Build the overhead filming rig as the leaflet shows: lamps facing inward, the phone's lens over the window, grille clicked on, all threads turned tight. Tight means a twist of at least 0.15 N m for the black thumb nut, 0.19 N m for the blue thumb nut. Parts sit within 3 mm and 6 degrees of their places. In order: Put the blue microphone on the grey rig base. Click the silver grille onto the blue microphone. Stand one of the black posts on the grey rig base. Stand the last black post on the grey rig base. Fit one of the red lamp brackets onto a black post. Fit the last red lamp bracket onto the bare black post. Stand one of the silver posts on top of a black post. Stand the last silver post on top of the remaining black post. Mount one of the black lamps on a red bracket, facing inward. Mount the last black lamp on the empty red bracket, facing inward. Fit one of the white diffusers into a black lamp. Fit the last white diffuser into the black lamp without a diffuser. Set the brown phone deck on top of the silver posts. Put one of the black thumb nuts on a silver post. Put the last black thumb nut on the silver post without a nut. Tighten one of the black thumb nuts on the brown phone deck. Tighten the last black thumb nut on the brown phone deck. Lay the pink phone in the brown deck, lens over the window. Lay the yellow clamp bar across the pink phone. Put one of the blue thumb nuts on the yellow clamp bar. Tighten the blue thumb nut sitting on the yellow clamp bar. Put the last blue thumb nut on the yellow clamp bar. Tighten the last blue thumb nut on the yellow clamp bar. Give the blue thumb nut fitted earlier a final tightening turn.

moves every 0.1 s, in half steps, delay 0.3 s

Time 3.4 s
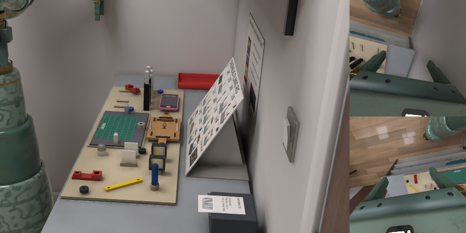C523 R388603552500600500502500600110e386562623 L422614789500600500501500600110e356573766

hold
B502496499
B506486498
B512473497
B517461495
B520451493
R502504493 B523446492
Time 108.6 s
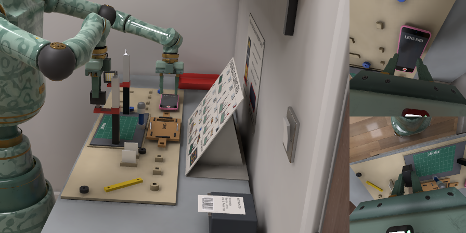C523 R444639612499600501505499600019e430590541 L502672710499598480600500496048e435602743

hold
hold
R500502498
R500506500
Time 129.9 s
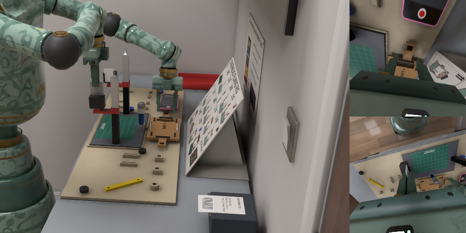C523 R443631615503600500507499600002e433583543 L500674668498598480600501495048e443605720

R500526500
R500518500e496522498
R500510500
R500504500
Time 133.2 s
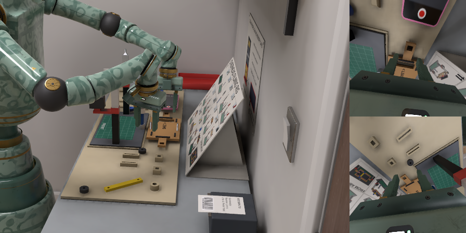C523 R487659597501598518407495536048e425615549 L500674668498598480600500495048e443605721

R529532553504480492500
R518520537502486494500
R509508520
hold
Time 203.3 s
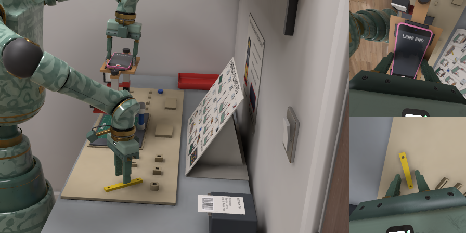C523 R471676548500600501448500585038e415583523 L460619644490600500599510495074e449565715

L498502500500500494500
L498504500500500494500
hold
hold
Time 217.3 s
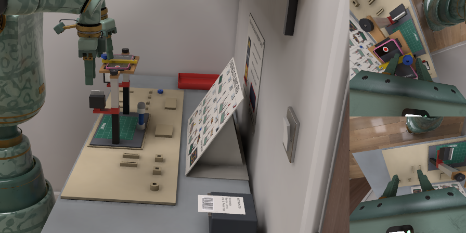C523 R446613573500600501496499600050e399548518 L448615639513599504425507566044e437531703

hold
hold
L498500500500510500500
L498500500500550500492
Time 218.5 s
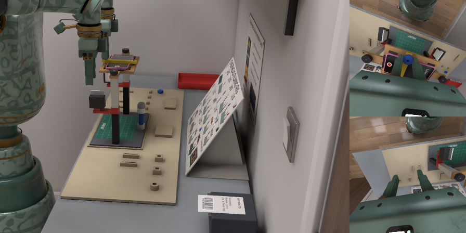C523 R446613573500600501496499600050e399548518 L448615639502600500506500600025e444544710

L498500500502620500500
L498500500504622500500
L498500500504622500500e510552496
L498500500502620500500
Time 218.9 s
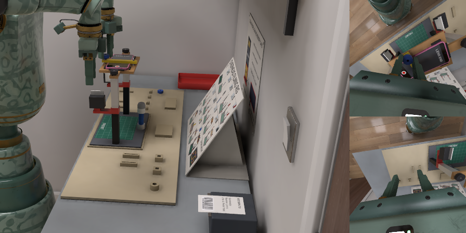C523 R446613573500600501496499600050e399547518 L448615639502600500581498558025e448556711

L498500500502620500500
L498500500504620500500e503552490
L498498500504620500500
L498498500502620500500e501552488
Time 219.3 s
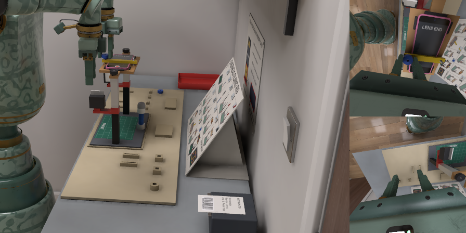C523 R446613573500600501496499600050e399548518 L448615639502600500596499473025e450567711

L498500500502622500500e501538490
L498500500502622500500e500518494
R500498500 L498500500502620500500e500502498
L498500500504620500500e500498498
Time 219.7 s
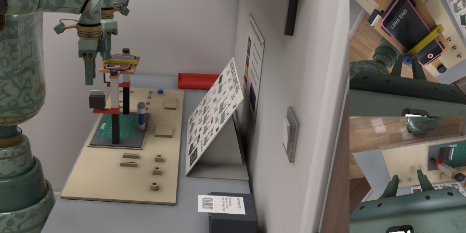C523 R446613573500600501496499600050e399547518 L448615639502600500540500408025e451578709

L500498500504620500500e500500498
L500498500504622500500e500500498
L498498500502622500500e500500500
L498498500502622500500e500498502
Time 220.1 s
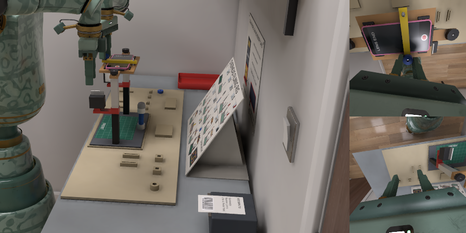C523 R446613573500600501496499600050e399548518 L447615639502600500453501412025e451580708

L500498500502620500500e500500500
L500498500502620500500e500504500
L500498500502622500500
L500498500502622500500
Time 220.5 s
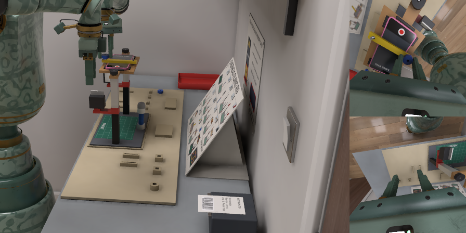C523 R446613573500600501496499600050e399547518 L448615639501600500402501481025e451581708

L500500500502612498500
L500500500502570498500
L498498500502526500500
L498498500500504500500
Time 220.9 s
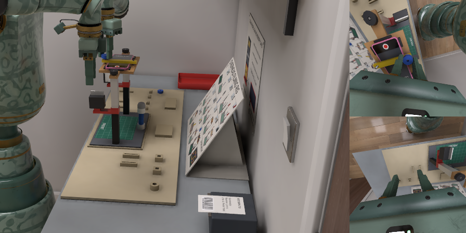C523 R446613573500600501496499600050e399548518 L448615639501600500424501565025e450585707

hold
hold
L498498500500500500519
hold
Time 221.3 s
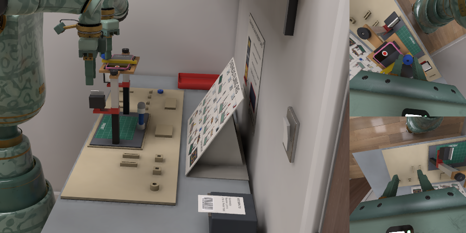C523 R446613573500600501496499600050e399548518 L448615639502600500439501579025e450587706

hold
hold
hold
hold
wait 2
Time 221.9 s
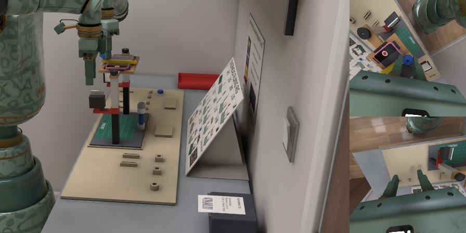C523 R446613573500600501496499600050e399548518 L448615639502600500439501579030e450587706

L500500500500492500500
L500500500498450500500
L498500502498406500500
L498498502498384500500e503458514
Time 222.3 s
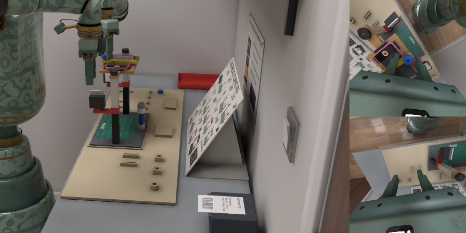C523 R446613573500600501496499600050e399548518 L448615639502600500438501579044e450587706

L500498502498380500500
L500498500498380500500
L498500500496378498500
L498498500496378498500e499454510
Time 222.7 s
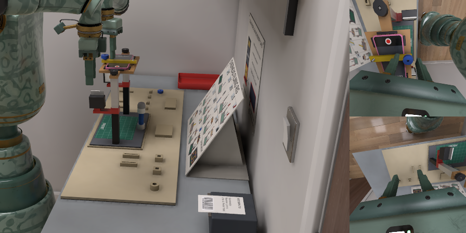C523 R446613573500600501496499600050e399547518 L448615639502600501403501522044e451581708

L498498502496380500500
L500498500498380500500
L500498500498380500500
L498500500498380500500
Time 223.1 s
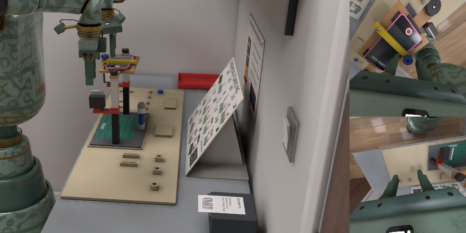C523 R446613573500600501496499600050e399547518 L447615639502600500422502438044e450571710

L498498500496380500500
L500498500496380500500
L500498500498380500500
L498498500498380500500
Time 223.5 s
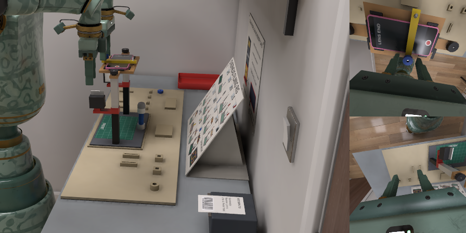C523 R446613573500600501496499600050e399548518 L448616639502600501499501400044e449559711

L498498500498380500500
L500500500498380500500
L500500500498378500500
L500498500498378500500
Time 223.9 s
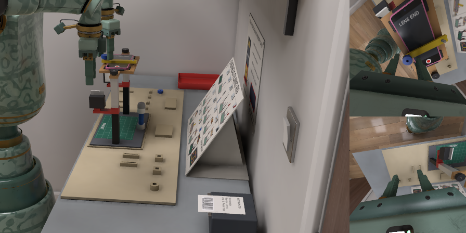C523 R446613573500600501496499600050e399548518 L448615639502600501577499437044e446548710

L498498500498380500500
L500498502498380498500
L500498502496380498500
L500498500496380500500e473462481
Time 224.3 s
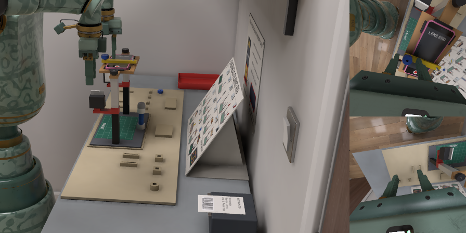C523 R446613573500600501496499600050e399548518 L448616639501600501598498521044e441537707

L500498500498380500500e488482491
L500498500498380500500e500498500
L498500502498380500500e500500502
L498500502496380500500e498498500
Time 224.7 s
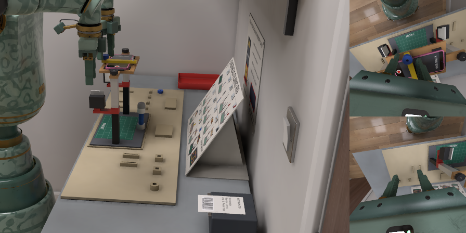C523 R446613573500600501496499600050e399548518 L448615639502600500545499589044e434527703

L498500502496380498500e494494498
L500498500498378498500
L500500500498386500475
L500498500498428500500
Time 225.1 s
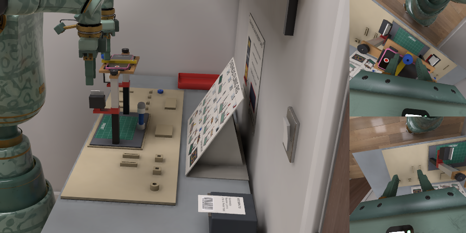C523 R446613573500600501496499600050e399547518 L448615639502600500459500591044e434527702

hold
hold
L498498500500510500500
L498498500500550500493
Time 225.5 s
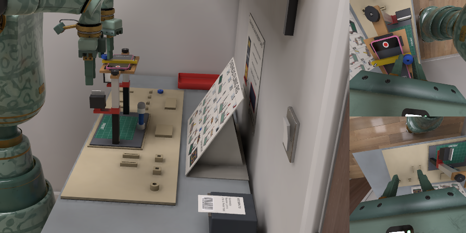C523 R446613573500600501496499600050e399548518 L448616639502600501412501547025e429522698

L498498500502594500500
L500498500502616500500
L500500500502620500500
L500500500502620500500
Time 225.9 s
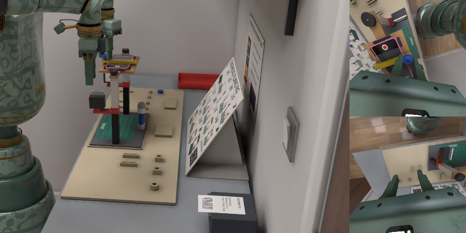C523 R446613573500600501496499600050e399548518 L448615639502600501426501567025e430523699

L498500500502620500500
L498500500502620502500
L498500500504622502500
L498500500504622500500
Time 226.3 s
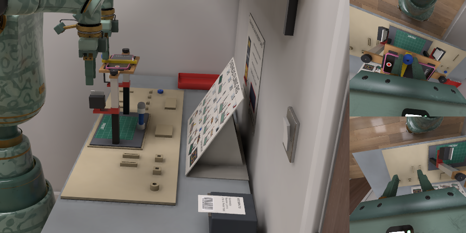C523 R446613573500600501496499600050e399548518 L448615639502600501505499600025e438533706

L498500500502620500500
L498498500502620502500
L498500500504620500500
L498500500504620500500
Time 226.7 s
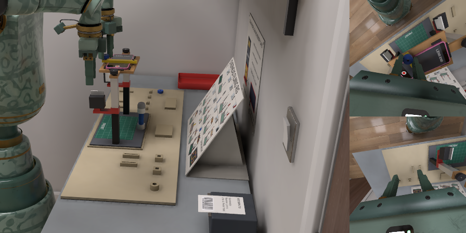C523 R446613573500600501496499600050e399548518 L448616639502600500581498558025e444545710

L498500500504622500500
L498500500502622500500e512556499
L498500500502620500500
L498500500502620500500
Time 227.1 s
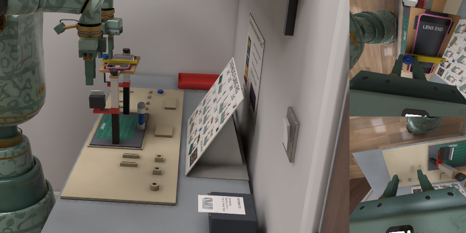C523 R446613573500600501496499600050e399548518 L448615639501600501596499473025e448556711

L498500500504620500500e506552492
L498500500504620500500
L500500500502620500500
L498500500502622500500e501552488
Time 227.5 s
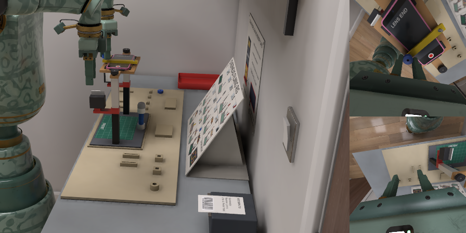C523 R446613573500600501496499600050e399547518 L448615639502600500540500408025e450567711

L498500500504622500500
L500500500504620500500e500518492
L500498500504620500500e500502498
L498498500504620500500e500498500
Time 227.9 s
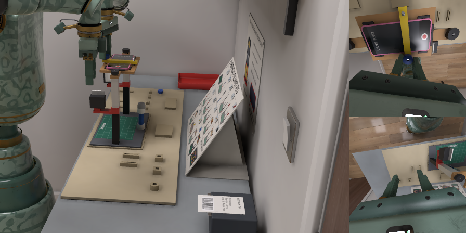C523 R446613573500600501496499600050e399547518 L448615639502600500453501412025e451578709

L498498500504622500504e500496500
L500498500504622500500e500498500
L500498500502620500500
L498498500502620500500
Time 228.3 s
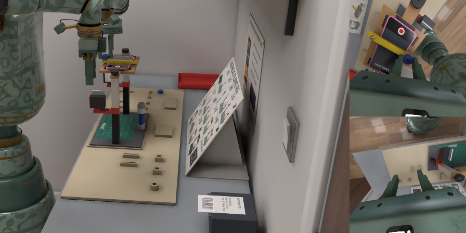C523 R446613573500600501496499600050e399547518 L448615639502600500402502481025e451581708

L498498500502614500500
L498498500502572500500
hold
L500498500500504500500
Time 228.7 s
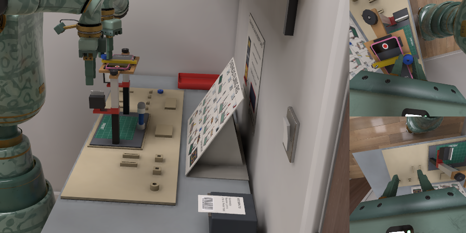C523 R446613573500600501496499600050e399547518 L448615639502600500423501564025e450585707

hold
hold
L498498500500500500519
hold
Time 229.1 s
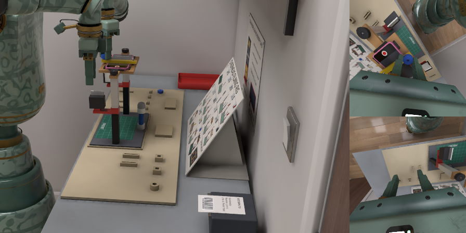C523 R446613573500600501496499600050e399547518 L448615639502600500439501579025e450587706

hold
hold
L500500500500492498500
L498500500500450498500
